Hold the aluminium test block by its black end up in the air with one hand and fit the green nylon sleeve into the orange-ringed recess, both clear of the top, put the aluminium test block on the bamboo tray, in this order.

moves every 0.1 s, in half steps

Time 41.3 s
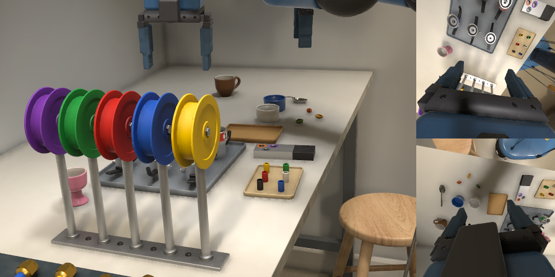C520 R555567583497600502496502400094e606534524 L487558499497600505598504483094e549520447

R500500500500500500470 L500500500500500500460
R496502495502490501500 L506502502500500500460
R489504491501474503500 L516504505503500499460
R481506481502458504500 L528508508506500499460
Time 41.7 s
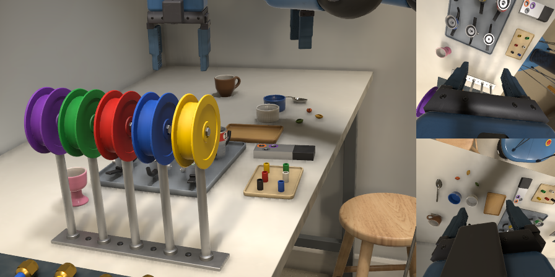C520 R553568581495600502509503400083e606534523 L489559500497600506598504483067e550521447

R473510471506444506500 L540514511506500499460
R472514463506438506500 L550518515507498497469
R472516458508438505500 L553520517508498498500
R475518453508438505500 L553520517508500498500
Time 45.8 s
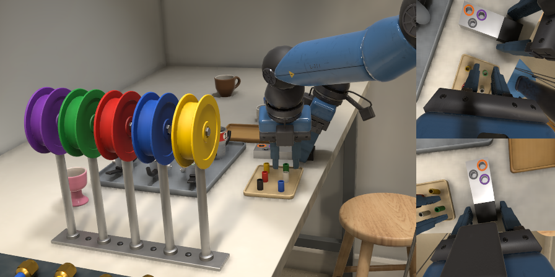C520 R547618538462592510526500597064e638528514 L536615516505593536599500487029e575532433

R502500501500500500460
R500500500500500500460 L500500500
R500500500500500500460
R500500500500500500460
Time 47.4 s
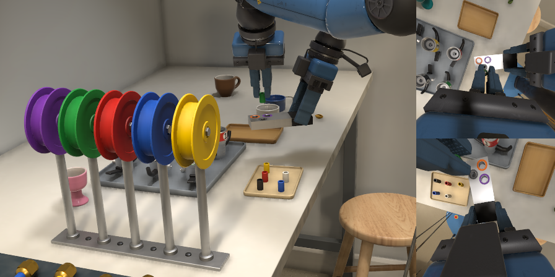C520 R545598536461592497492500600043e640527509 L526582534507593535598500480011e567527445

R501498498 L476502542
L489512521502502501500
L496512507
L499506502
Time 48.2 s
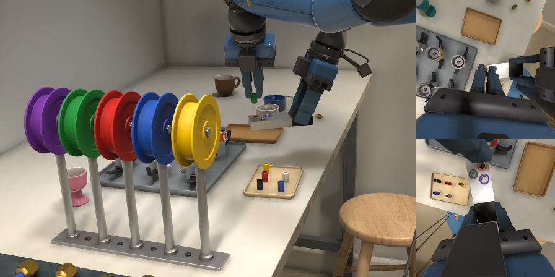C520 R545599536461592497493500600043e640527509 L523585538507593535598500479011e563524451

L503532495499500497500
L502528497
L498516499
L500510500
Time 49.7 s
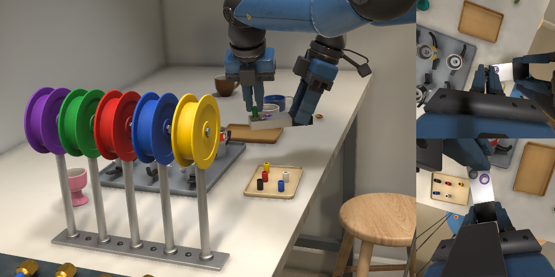C520 R545598536461592497493500600043e640527509 L523591538508593535598499479011e563523452

L500504500
L500504500
hold
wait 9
R500498500501500503500
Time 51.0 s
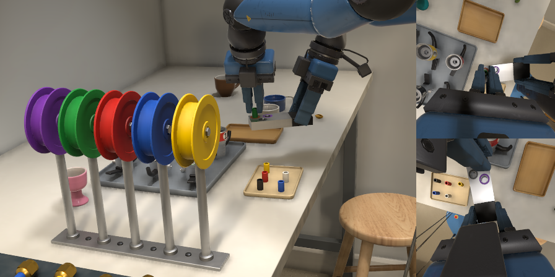C520 R545599536461592497492500600043e640527509 L523592538509593535598499479011e562523452

hold
L502502501
hold
L500500500
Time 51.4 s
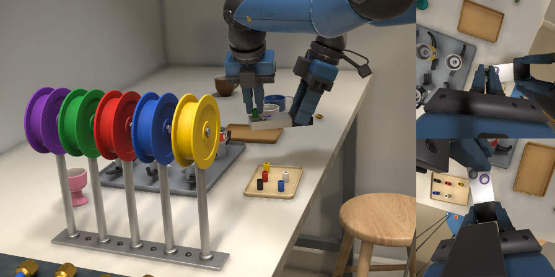C520 R545599536461592497492500600043e640526509 L523592538508593535598499479011e562523453

hold
hold
L500502500
R500498500500500500500 L500506500
L500506500
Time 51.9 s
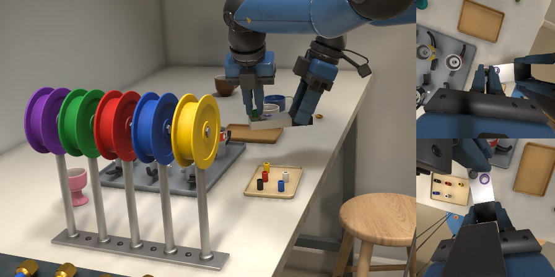C520 R545599536461592497492500600043e640527509 L523593538508593535598499479011e562523453

L501506498
R501498498 L501506498
hold
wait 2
L500500500500500500515
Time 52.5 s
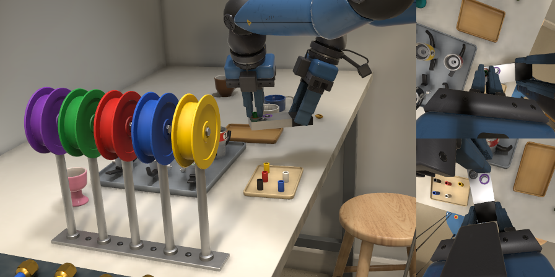C520 R545599536461592497492500600043e640527509 L523594538509593535598499479011e562523453

hold
hold
hold
hold
hold
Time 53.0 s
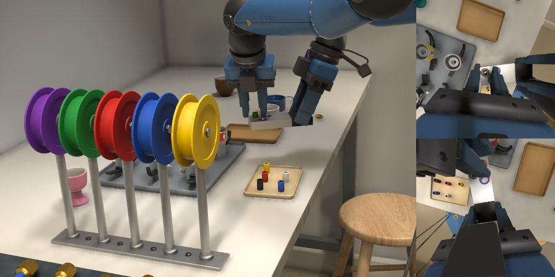C520 R545599536461592497492500600043e640527509 L523594538509593535598499479026e562523453

L500492500
L500482500
L499462490
L497436475500498500500
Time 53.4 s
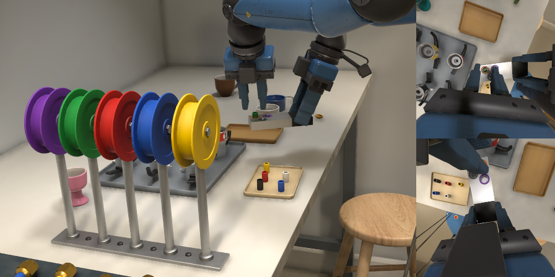C520 R545599536461592497492500600043e640527509 L523588537508593535598499479026e563524451

R494496506500502500500 L491432454500494500500
R482492517500506500500 L487450432500494500500
R464486534500512500500 L486472429500494500500
R447482554500514500500 L490488449
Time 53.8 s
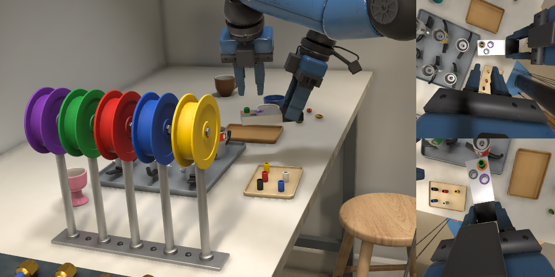C520 R539597542461592499499500600043e636528510 L521578524506593536599500484026e567528441

R439482573500516500500 L493496470498498499500
R441482585500518500500
R451486592500518500500
R465494596502516501500
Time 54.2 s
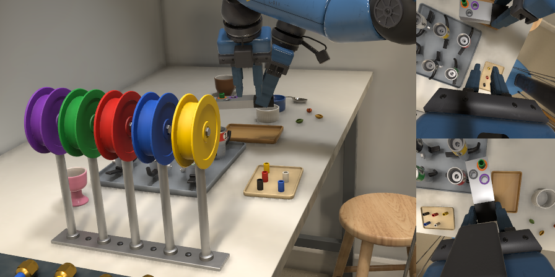C520 R527594561462592504512501599043e619533515 L520578521507593535599499484026e567529439

R488514585502516501500
R518544561502516501500
R532562532501516503500
R526562512501518503500
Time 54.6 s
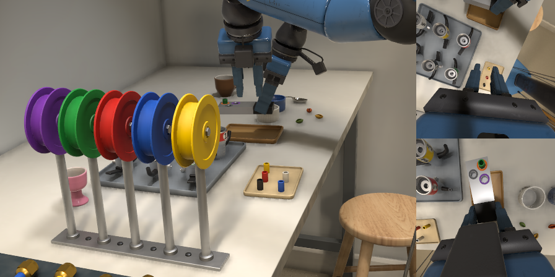C520 R530604573462592508524501597043e612534518 L520578521507593535599499484026e567529439

R514550500502516501500
R507534497500510500500
R504520498500506500500
R501512498
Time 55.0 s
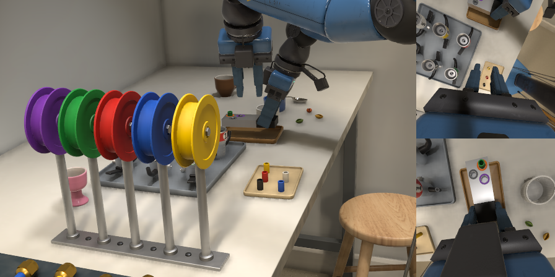C520 R531612572463592511531501595043e612534518 L520578521507593535599499484026e567529439

R501508498
hold
R500500500
R500498500
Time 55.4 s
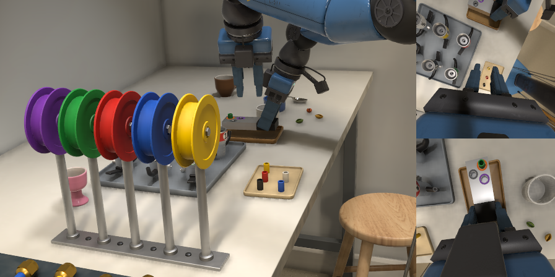C520 R531613572463592511531501595043e612534518 L520578521507593535599499484026e567529439

hold
hold
hold
R501504498
R503510499
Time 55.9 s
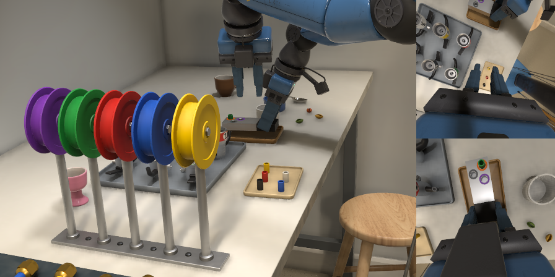C520 R531614572463592511531501595043e612534518 L520578521507593535599499484026e567529439

R502512501502500501500
R500512500
R500512500
R501510498
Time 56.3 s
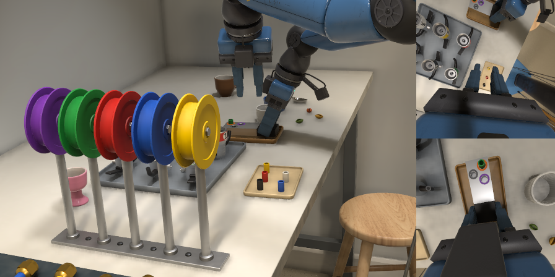C520 R531617572463592512531500595043e611534519 L520578521507593535599499484026e567529439

R501506498
hold
hold
R500502500500500500517
hold
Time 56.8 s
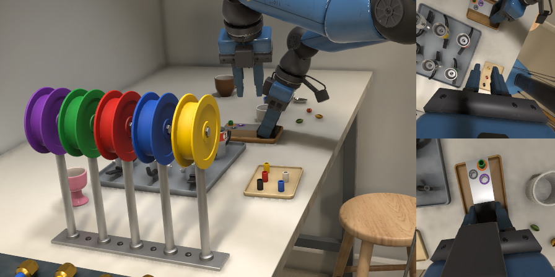C520 R531618572462592512531500595043e611534519 L520578521507593535599499484026e567529439

hold
hold
hold
hold
R501494498
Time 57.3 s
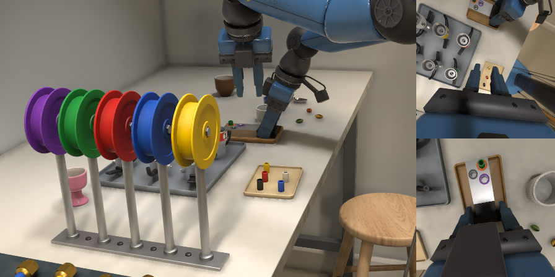C520 R531618572463592512531500595060e611534519 L520578521507593535599499484026e567529439

R504470498
R506444499
R508424498
R513416494
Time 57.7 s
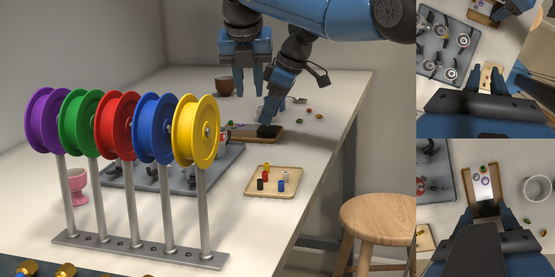C520 R532607572463592512531500595060e615533516 L520578521507593535599499484026e567529439

R515432495
R512458496
R507480497
L500500500
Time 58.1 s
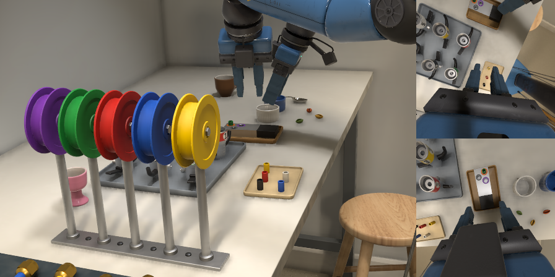C520 R535596571463592512531500595060e618533513 L520578521507593535599499484026e567529439

hold
hold
hold
hold
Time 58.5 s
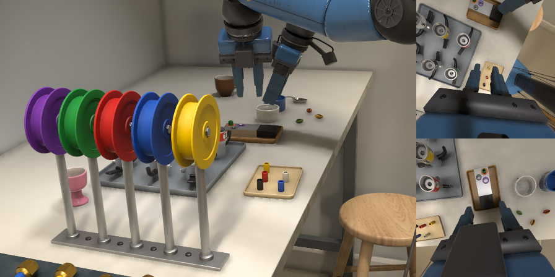C520 R535596571463592512531500595060e618533513 L520578521507593535599499484026e567529439

hold
hold
hold
hold
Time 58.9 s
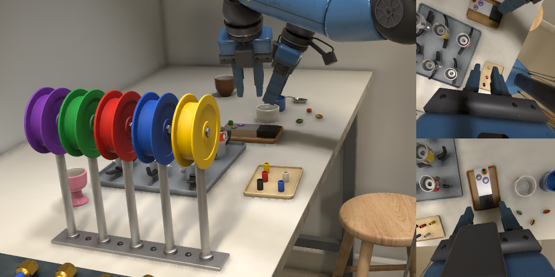C520 R535596571463592512531500595060e618533513 L520578521507593535599499484026e567529439

hold
R500500500
done
